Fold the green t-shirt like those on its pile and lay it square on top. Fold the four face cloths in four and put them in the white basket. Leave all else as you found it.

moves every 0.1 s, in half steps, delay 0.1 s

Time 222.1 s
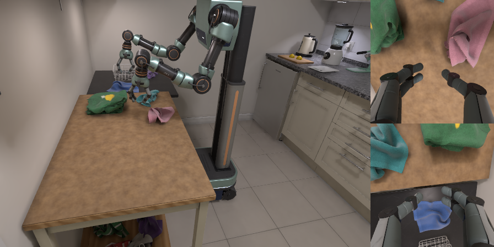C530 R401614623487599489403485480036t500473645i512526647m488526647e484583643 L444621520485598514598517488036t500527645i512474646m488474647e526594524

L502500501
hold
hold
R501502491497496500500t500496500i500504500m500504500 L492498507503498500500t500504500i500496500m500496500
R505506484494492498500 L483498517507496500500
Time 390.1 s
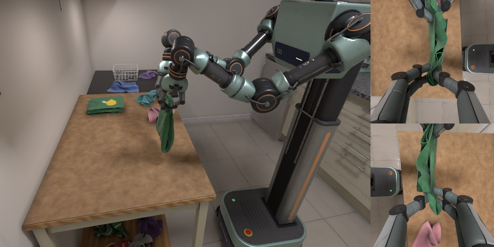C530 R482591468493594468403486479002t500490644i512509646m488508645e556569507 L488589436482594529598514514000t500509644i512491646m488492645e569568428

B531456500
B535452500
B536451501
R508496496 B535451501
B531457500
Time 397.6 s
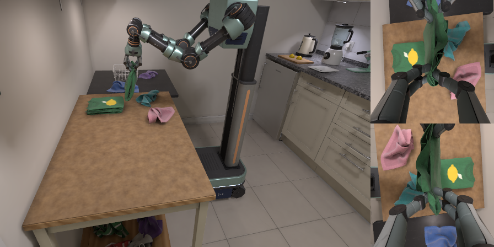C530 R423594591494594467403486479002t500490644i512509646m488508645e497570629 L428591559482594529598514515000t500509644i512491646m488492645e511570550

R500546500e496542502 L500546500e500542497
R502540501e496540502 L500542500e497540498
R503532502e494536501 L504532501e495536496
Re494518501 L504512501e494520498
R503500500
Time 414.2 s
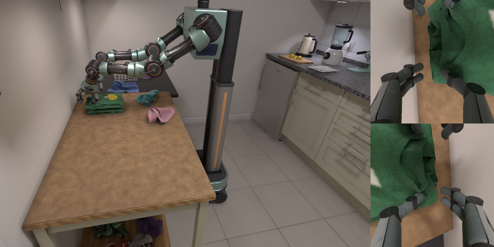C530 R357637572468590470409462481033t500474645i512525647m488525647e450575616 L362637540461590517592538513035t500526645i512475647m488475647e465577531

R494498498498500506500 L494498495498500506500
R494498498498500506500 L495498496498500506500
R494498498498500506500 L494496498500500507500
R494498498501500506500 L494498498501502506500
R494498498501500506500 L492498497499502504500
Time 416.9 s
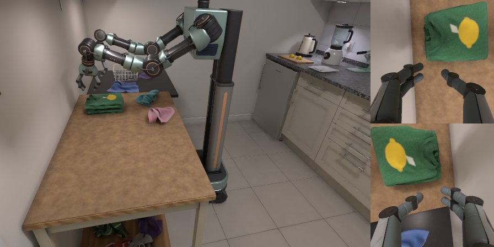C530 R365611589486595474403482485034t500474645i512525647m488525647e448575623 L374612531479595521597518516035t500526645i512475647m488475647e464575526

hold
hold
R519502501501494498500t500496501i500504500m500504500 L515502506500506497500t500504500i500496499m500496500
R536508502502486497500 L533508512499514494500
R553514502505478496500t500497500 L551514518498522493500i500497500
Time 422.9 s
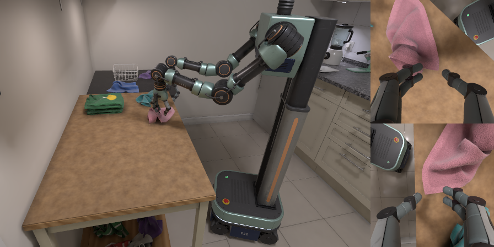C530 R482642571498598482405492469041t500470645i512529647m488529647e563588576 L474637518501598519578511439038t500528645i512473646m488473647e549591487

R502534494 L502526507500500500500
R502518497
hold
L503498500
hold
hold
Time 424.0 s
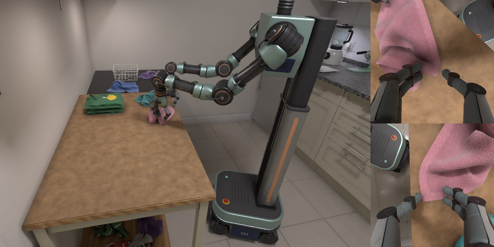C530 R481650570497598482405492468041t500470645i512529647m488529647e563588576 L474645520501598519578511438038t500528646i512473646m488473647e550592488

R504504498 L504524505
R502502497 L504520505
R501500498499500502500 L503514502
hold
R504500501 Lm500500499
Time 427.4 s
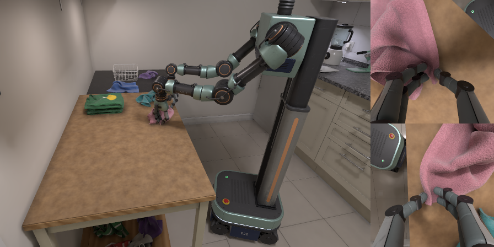C530 R481652569495598483406490468013t500482646i512510647m488516648e563588576 L474652521501598519578511438010t500511647i512481647m488487648e550591488

R506508499t500506500i500494500 Lt500493499i500501500m500502499
Rt500507499i500494499 L504504498t500497499m500504499
Rt500507499i500494499 Lt500488494i500510497m500512495
R506506499t500508497i500494497m500492497 L503506500t500479487i500518493m500521491
Rt500518491i500486493m500484494 Lt500473482i500524490m500526487
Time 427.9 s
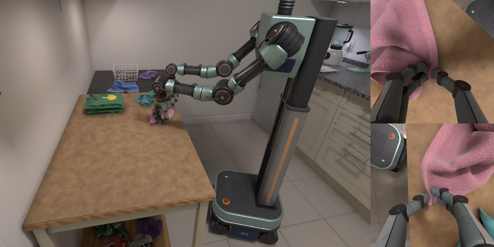C530 R481652569496598483406490468007t500487647i512505648m488517648e563588576 L474652521501598519578512438005t500507646i512481647m488487648e550591488

Rt500527485i500479488m500476490 Lt500475484
Rt500528483i500477487m500477490 Li500517492
Rt500527484m500484492 L504506498i500516493
Rm500486493
R503504500t500526485
hold
R503506500
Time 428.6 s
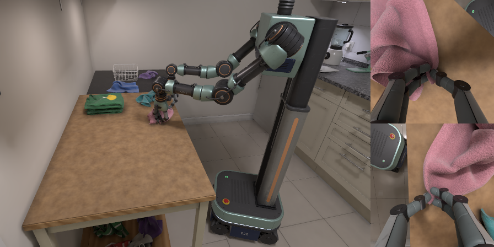C530 R481652569496598483406491468000t500490645i512504647m488506644e563588576 L474652521501598520578512438000t500503644i512488645m488489647e550591488

hold
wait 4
R503488500 L504488498
R503472500 L504472498
R501460498 L503460500
R504460498t500521489i500481490m500491496 L504460501
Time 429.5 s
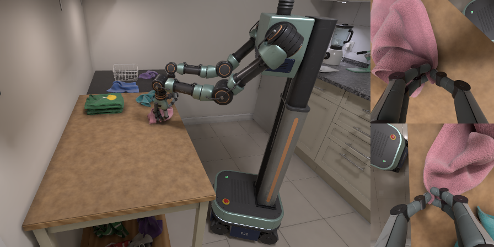C530 R481649569496598483406491468000t500490645i512504647m488505644e563588576 L474649521501598519578511438000t500503644i512489645m488489647e550591488

R504472498t500515493i500486493m500495498 L504472501
Rt500512494i500488494m500498499
Rm500497499
hold
hold
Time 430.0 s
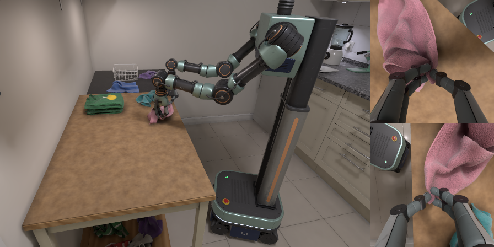C530 R481645569496598483406491468000t500490645i512504647m488506644e563588575 L474645521501598519578511438000t500503644i512489645m488489647e550591489

hold
R502484504500504500500 L500484500500496500500
R501468506501510498500 L497468500498492499500
R497452508501514498500 L493452502498486499500
R497442508501518498500 L492440501497482498500
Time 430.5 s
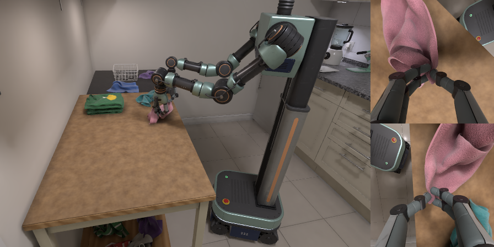C530 R481640570496598483404492473000t500490645i512504647m488506644e563588575 L473640521501598518580510442000t500503644i512489645m488489647e550591489

R494436508501520498500 L490434500497480498500
R493436510501520498500 L489436502498480499500
R491434509503520500500i500488495 L489436502498480499500
R491436509503520500500 L487436501497480498500
R491434509502518501500 L486434502497482500500
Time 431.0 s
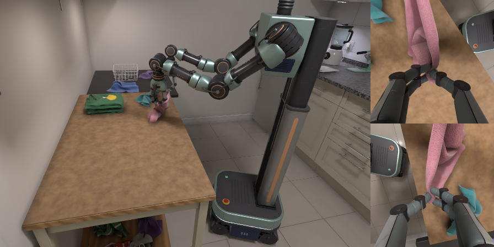C530 R478623573494599486401493491000t500490645i512504647m488507645e560585575 L470623522499599516590508458000t500503644i512489645m488489647e545586492

R490436510502514501500 L486436502498486503500
R487438508502512501500 L484438501499488504500
R485438507502512504500 L484438501499490504500
R484436505502512504500 L483436500499490504500
R484438505502510504500 L483438500499490504500
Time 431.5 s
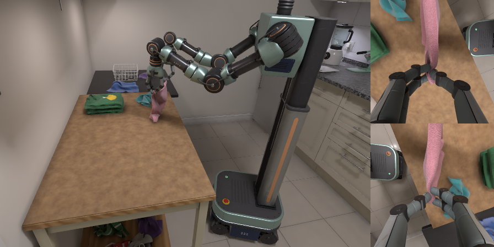C530 R474606575490599488401490505000t500490645i512504647m488507645e555579576 L465606522494599514595510469000t500503644i512489645m488489647e540579494

R481438506504510505500 L480438500499488504500
R479440505504510505500 L480440500499488504500
R485452504502508504500 L486452499499492504500
R490466503500506503500 L490466500499494504500
R496480502 L496480499
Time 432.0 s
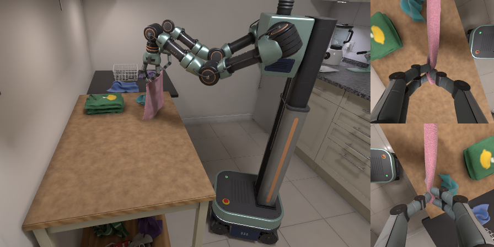C530 R469591576485599492402486513000t500490645i512504647m488507645e549571576 L459591522489599513597513478000t500503644i512489645m488489647e534571495

L500492500
hold
hold
hold
hold
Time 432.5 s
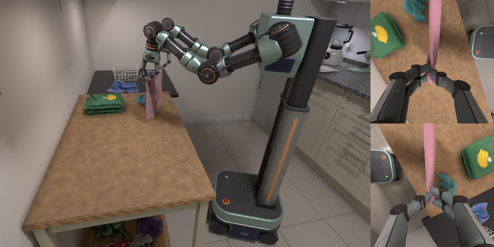C530 R468590577485599492402486514000t500490645i512504647m488507645e548569577 L458590522488599513597514479000t500503644i512489645m488489647e533570495

hold
hold
hold
hold
hold
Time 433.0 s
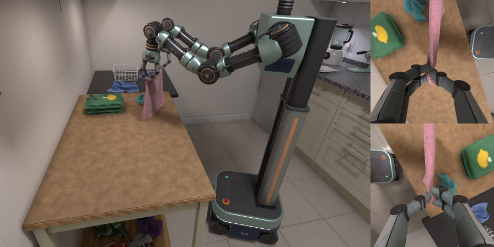C530 R468590577485598492402486514000t500490645i512504647m488507645e548569577 L458590522488598513597514479000t500503644i512489645m488489647e533570495

hold
hold
hold
hold
hold
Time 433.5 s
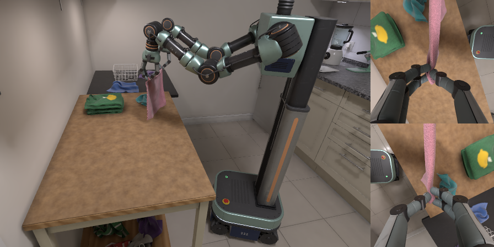C530 R468590577485599492402486514000t500490645i512504647m488507645e548569577 L458590522488598513597514479000t500503644i512489645m488489647e533570495

hold
hold
R494494501500502500500 L496494499
R488490503502502501500 L487490501502498501500
R479486505500502503500 L479486502
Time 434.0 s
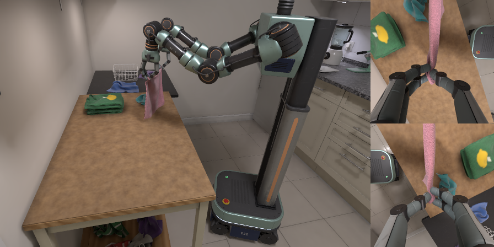C530 R467589577485599492402486514000t500490645i512504647m488507645e547568577 L457589523488598513597514479000t500503644i512489645m488489647e533569495

R474482506499504504500 L473484503500498503500
R471482506500504503500 L469480505500496503500
R471482506502502504500 L472480504500496503500
R476484505500502503500 L477484501
R485486504500502503500 L484488501500498503500
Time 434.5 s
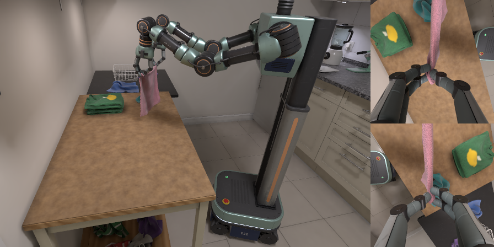C530 R459586578482598493403483517000t500490645i512504647m488507645e543560579 L449585524486598513597516482000t500503644i512489645m488489647e528561494

R495492504500502503500 L494492501
R502496501
hold
hold
hold
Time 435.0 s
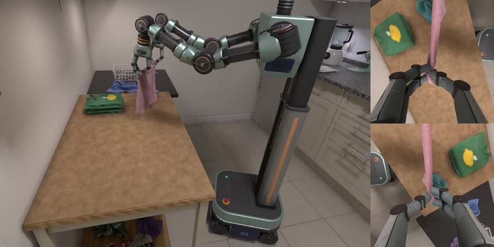C530 R457584579481598493403482518000t500490645i512504647m488507645e542558580 L447584524485598513597517482000t500503644i512489645m488489647e526558494

hold
B499507501
B498520504
B497534506
L500498483 B496546509
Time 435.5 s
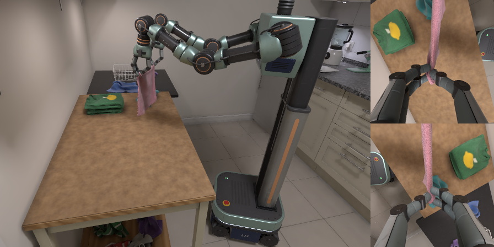C530 R456585574481598492403482517000t500490645i512504647m488507645e542558576 L447584519485598512597517483000t500503644i512489645m488489647e526558490

B496554511
L503498492502500501500 B495559511
B495559511
B495553510
B496543508
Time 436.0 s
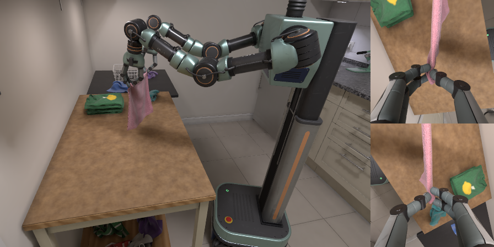C530 R452584534481598492402482513000t500490645i512504647m488507645e537558544 L445585479484598513598517487000t500503644i512489645m488489647e525558457

B497531506
B499518504
hold
hold
hold
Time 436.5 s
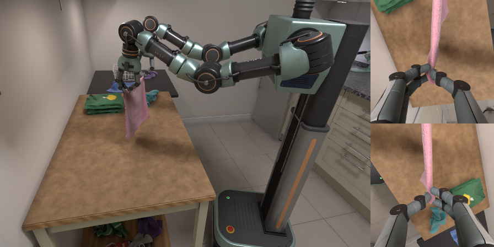C530 R450584520482598492402482511000t500490645i512504647m488507645e535558527 L444585465484598513598517489000t500503644i512489645m488489647e525558440

hold
hold
hold
hold
R503500502
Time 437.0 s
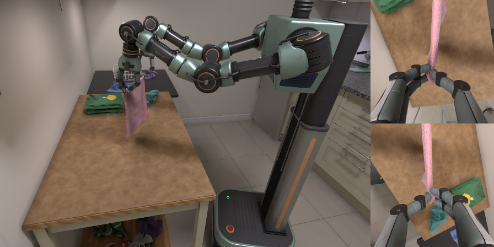C530 R450584520481598492402482511000t500490645i512504647m488507645e535558527 L444584465484598513598517489000t500503644i512489645m488489647e525558440

hold
hold
hold
hold
hold
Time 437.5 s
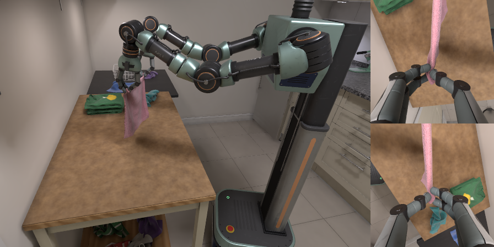C530 R450585521481598492402482512000t500490645i512504647m488507645e535558527 L444584465484598513598517488000t500503644i512489645m488489647e525558440

hold
hold
hold
hold
hold
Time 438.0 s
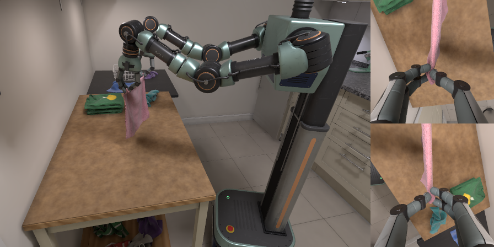C530 R450585521481598492402482512000t500490645i512504647m488507645e535558527 L444584465484598513598517488000t500503644i512489645m488489647e525558440

hold
hold
hold
hold
hold
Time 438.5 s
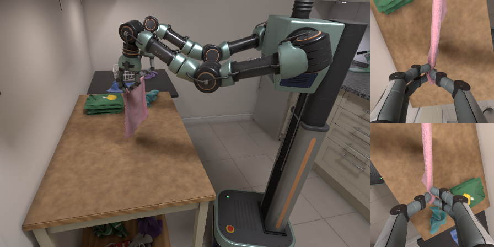C530 R450585521481598492402482512000t500490645i512504647m488507645e535558527 L444584465484598513598517488000t500503644i512489645m488489647e525558440

hold
R512502497 L512502497
R524508495499500502500 L524508495502500501500
R535514493498498503500 L535516493503500502500
R540518492496498505500 L540518492505500504500
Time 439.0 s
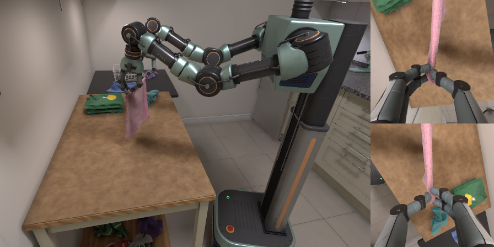C530 R453586520481598491402482512000t500490645i512504647m488507645e537561527 L447586465484598513598518489000t500503644i512489645m488489647e527562440

R546522491496498505500 L546520491505500504500
R546522491495498504500 L546522491505500504500
R544520495492498504500 L543522492508500503500
R544522497489498505500 L544522495512502504500
R544524497488496506500 L544522495514504505500
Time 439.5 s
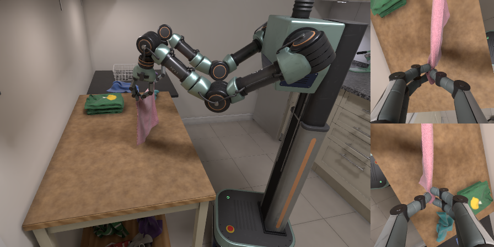C530 R465592518476596485403478511000t500490645i512504647m488507645e546576524 L459592463480596520597523490000t500503644i512489645m488489647e536577440

R544524497487496508500 L545524493515504503500
R542524496487496508500 L542524493515504503500
R540526497485496507500 L541526495515504503500
R540528497489498502500 L539528494510502500500
R538530498493498500500 L538530496507502498500
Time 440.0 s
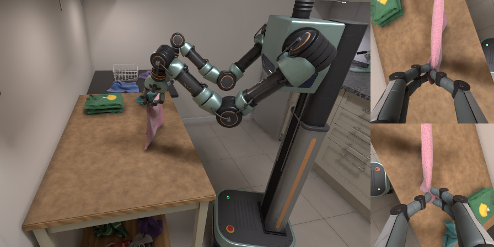C530 R476600517471591472404473511000t500490645i512504648m488507645e558589525 L470600462477591533596528489000t500503644i512489645m488489647e547590435

R535530496494498498500t500512495 L535530496505502496500
R535534496495498496500 L535534496505502496500
R534534498495498496500 L534534495505502496500
R532534496494498498500 L532534496505500496500
R531536498495500496500i500487494 L532536496504500495500
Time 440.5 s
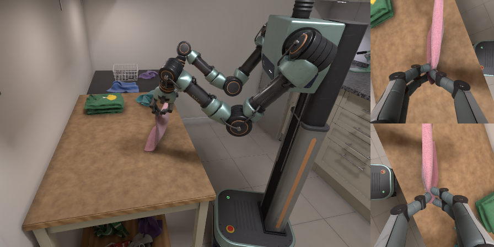C530 R485609516473590467404475510000t500490645i512505648m488507645e567597526 L479609460481590538596525489000t500503644i512489645m488489647e557598432

R531536498496500495500 L530536497502502494500
R530538497498500493500 L530538497500500493500
R527538497499500492500 L527538497499500492500
R527538497500500490500 L527538497500500490500
R525538496500500490500 L524538498500500490500
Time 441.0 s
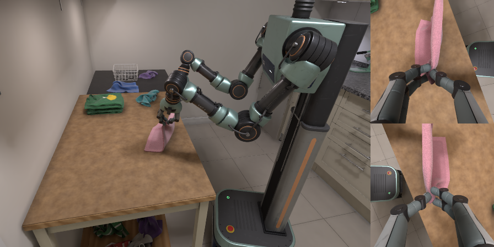C530 R493620515479591465402481511000t500490645i512505648m488507645e576601526 L487620460487591539598519489000t500503644i512489645m488489647e565602430

R520530497499500494500 L520530497
R514522498500500497500 L514522498498500496500
R507510500500500497500 L510510500500500497500
R504502501 L504502501
hold
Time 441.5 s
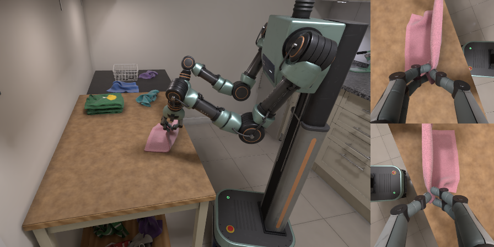C530 R497626515483592464402486511000t500490645i512504648m488507645e580603526 L491626459491592539598514489000t500503644i512489645m488489647e569604430

hold
hold
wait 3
R517500497497500500500 L517500497503500500500
R532504496496498499500 L532502496505500496500
R541504495493498500500 L539504494507500498500
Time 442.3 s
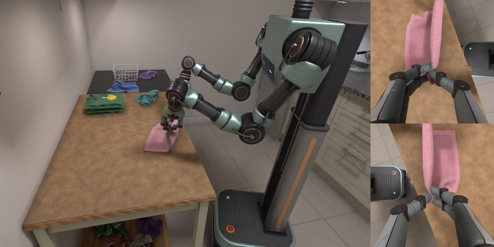C530 R498627515483592463402486511000t500490645i512504648m488507645e581604526 L492627459491591540598514489000t500503644i512489645m488489647e570604429

R536502494493500500500 L536502494507502498500
R522502497496500499500 L522502497
L508500499
hold
hold
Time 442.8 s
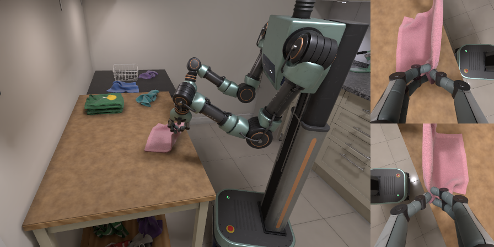C530 R505628513484590459401487511000t500490645i512504648m488507645e587606527 L499627458494590543599512489000t500503644i512489645m488489647e575606426

hold
B499500500
B490500500
B476500500
B464500500
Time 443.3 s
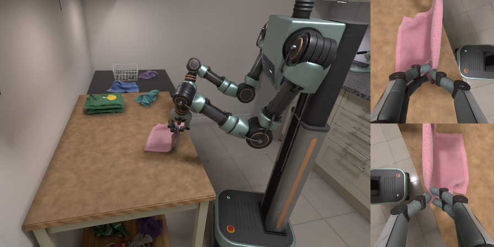C530 R505628513485590459401488511000t500490645i512504648m488507645e588606526 L499628458494590543599512489000t500503644i512489645m488489647e576606426

B460500500
B466500500
B482500500
hold
hold
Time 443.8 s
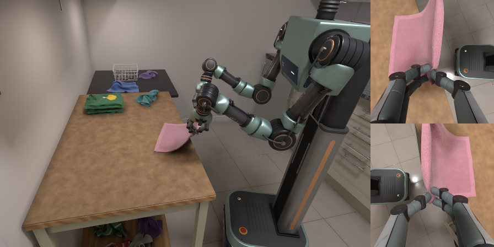C530 R526626511483590459402486511000t500490645i512505648m488507645e605606524 L520626456493590543599513489000t500503644i512489645m488489647e594606424

hold
hold
hold
hold
hold
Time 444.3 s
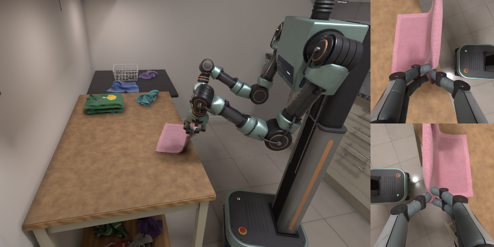C530 R522628511484590459401487511000t500490645i512504648m488507645e604606524 L516627456494590543599512489000t500503644i512489645m488489647e593606424

hold
L497500500
L503498500
hold
hold
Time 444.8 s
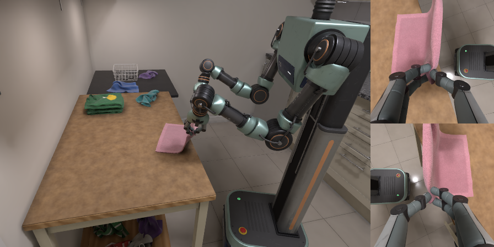C530 R522628511484590459401488511000t500490645i512504648m488507645e605606524 L516628456494590543599512489000t500503644i512489645m488489647e593606424

hold
R500498500 L499498502
R490494500501500498500 L490494500
R480490500 L480492500498500499500
R466490500502500497500 L466492500496500495500
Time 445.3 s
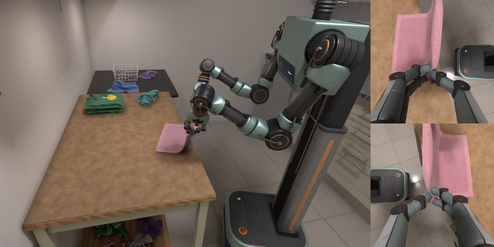C530 R522627511485590460401488511000t500490645i512504648m488507645e603605524 L516627456494590543599512489000t500503644i512489645m488489647e592606424

R456492500502502494500 L454490501496500495500
R452492502503502492500 L447492501495500496500
R452496505505502494500 L449498502495500496500
R452500505508502496500 L452502505492498497500
R453506503511500498500 L454506506488498499500
